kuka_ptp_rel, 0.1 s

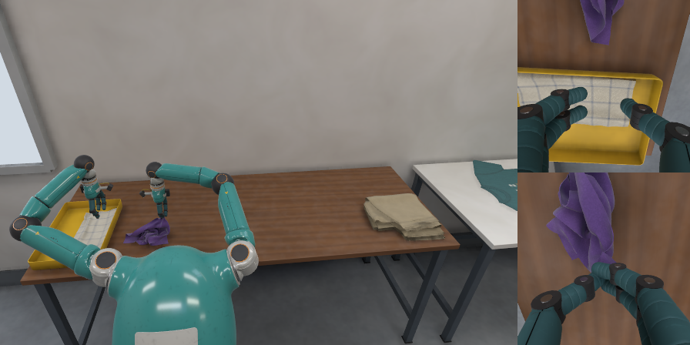R joints 146 26 -83 71 113 -93 77, 489 114 920, 0 1 -100, 100 1 0, 0, tips 0 -7 144, 12 -5 143, -12 4 148. L joints 138 100 -74 104 -67 111 -140, 448 367 988, 1 0 -100, -100 -2 -1, 36, tips 0 27 145, 12 -26 147, -12 -26 146. Torso joints 292. Base. Camera -756 -212 1877, 85 -8 -52, -9 -100 0

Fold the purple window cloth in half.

R: PTP_REL {A1 0.03, A2 1.28, A3 0.30, A4 1.61, A5 0.14, A6 -0.17, A7 0.45}
L: PTP_REL {A1 -0.27, A2 -0.08, A3 -0.06, A4 0.26, A5 -0.08, A6 -0.40, A7 0.19}
L: GRIP(36.5)
